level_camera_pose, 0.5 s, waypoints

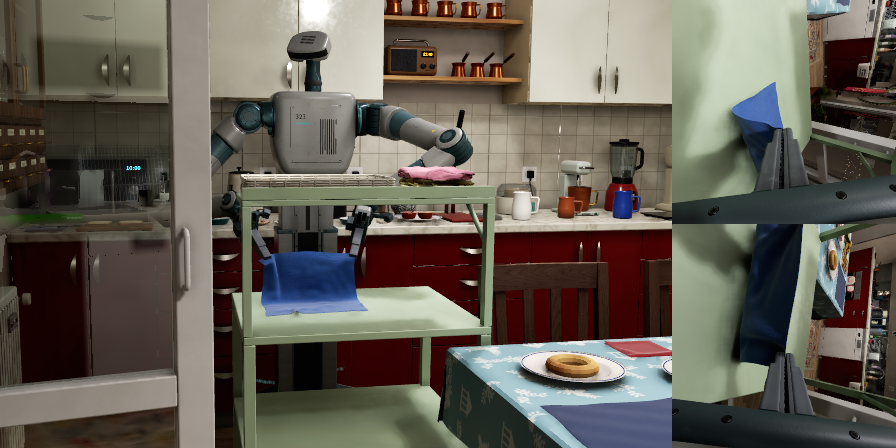R -205 365 2215, 45 55 -70, 11 -82 -57, 2. L 54 366 2268, -18 55 -82, 11 -82 -57, 2. Base. Camera 1301, 0 12 99, 100 -1 0
R449591804545555430511418443002 L514592817482555418511418443002 B500500500

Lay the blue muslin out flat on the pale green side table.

R444613826549555432511419443000 L509613840482555419512419442000
